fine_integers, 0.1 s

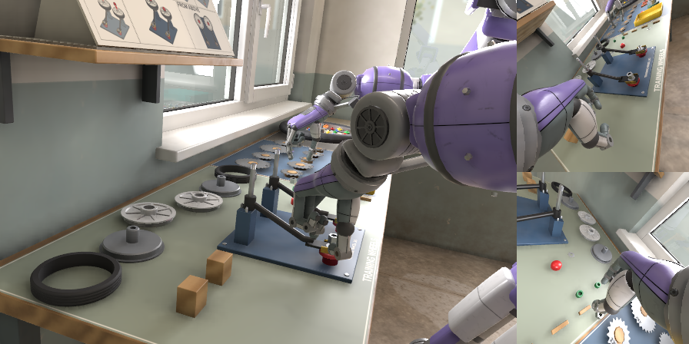R 459 -329 96, -1 0 -100, 82 58 0, 23, tips 15 20 124, 15 73 125, 7 44 74, -10 40 66. L 295 229 102, 1 -1 -100, -71 71 -1, 19, tips 16 -23 107, 17 -71 107, 6 -43 74, -10 -40 66. Base. Camera 231 756 349, 29 -92 -27, -94 -33 10
45932,-32917,9616,-14455,-27833,15,2311,1516,2031,12442,1510,7312,12540,664,4371,7418,-1012,4036,6587,29545,22946,10198,-11995,28972,-138,1909,1647,-2302,10669,1737,-7095,10743,633,-4327,7418,-993,-4022,6598,0,0,0

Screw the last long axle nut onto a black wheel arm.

47302,-36445,6829,-15655,-27238,91,2291,1536,1983,12438,1500,7282,12535,662,4378,7435,-1019,4049,6576,29556,22952,10191,-11995,28973,-132,1866,1644,-2311,10668,1738,-7048,10784,634,-4348,7395,-991,-4022,6609,3,1,0
